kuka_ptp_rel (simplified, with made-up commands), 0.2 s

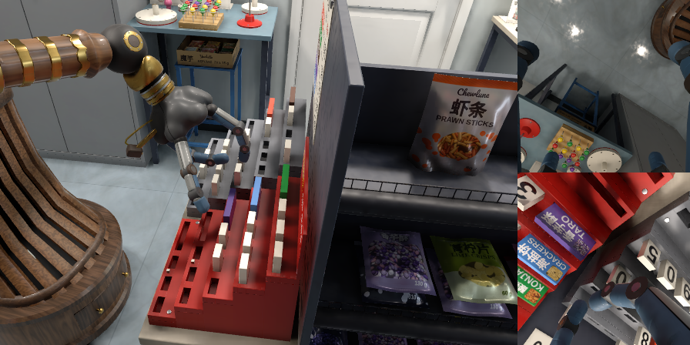R joints 43 80 -103 108 41 -63 -23, 796 -119 166, 59 11 -80, -19 98 -1, 195, tips 0 -142 158, -10 0 160, 0 140 160, -45 0 179. L joints -9 100 80 117 -104 -94 -20, 426 613 404, 0 0 -100, 0 -100 0, 195, tips 0 110 179, 110 0 179, 0 -110 179, -110 0 179. Torso joints 381. Camera 1040 -727 665, -21 75 -62, 96 29 4

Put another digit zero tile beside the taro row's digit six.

R: PTP_REL {A1 -2.55, A2 -2.01, A3 -0.80, A4 -1.66, A5 -2.39, A6 -0.23, A7 1.78}
